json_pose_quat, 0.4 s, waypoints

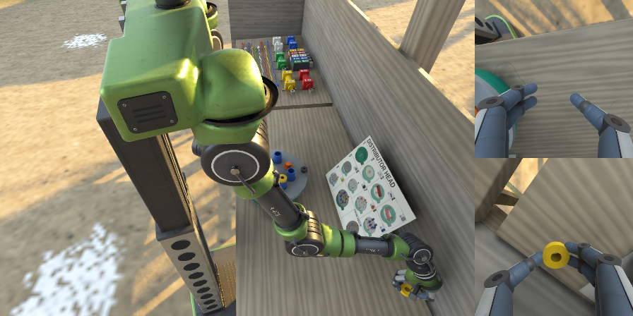R 587 -421 900, 1 0 -100, -55 84 0, 29, tips 0 -22 143, 12 24 146, -12 24 146. L 336 490 968, -1 0 -100, 48 88 -1, 50, tips 0 34 146, 12 -33 146, -12 -33 147. Base. Camera 16 -561 1888, 13 68 -72, 96 -26 -7
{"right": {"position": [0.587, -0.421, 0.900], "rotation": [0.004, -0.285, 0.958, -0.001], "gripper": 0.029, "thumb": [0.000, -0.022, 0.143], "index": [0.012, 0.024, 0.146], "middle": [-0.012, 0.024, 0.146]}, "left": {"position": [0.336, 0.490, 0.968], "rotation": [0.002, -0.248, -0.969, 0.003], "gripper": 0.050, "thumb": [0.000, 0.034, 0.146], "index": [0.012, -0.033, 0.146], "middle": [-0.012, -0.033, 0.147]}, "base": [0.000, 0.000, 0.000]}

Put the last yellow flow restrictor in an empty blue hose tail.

{"right": {"position": [0.539, -0.272, 0.960], "rotation": [0.000, -0.349, 0.937, 0.011], "gripper": 0.014, "thumb": [0.000, 0.013, 0.124], "index": [0.012, -0.007, 0.133], "middle": [-0.012, -0.007, 0.133]}, "left": {"position": [0.336, 0.491, 0.967], "gripper": 0.051, "index": [0.012, -0.033, 0.147]}}
